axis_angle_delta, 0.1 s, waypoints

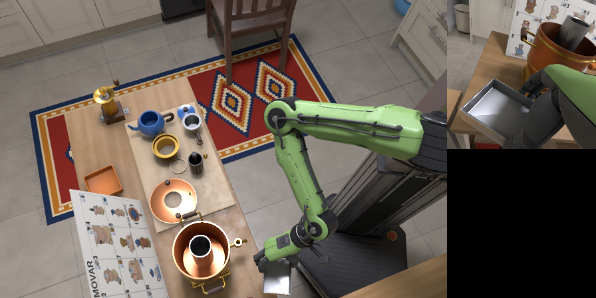R 271 -414 146, 24 9 -97, 22 -98 -4, 75, tips 15 1 125, 24 92 125, 6 89 125, -10 43 56. Camera 469 -524 1249, -44 -8 -89, -16 99 -1

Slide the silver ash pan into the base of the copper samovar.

position: -3.0 -0.4 -2.4; rotation: 0.10 0.08 -0.99 12.8; gripper: 6.0; thumb: 0.2 3.7 -0.3; index: -0.1 -2.0 -0.1; middle: -0.1 -1.8 -0.2; ring: 0.0 -0.1 0.0
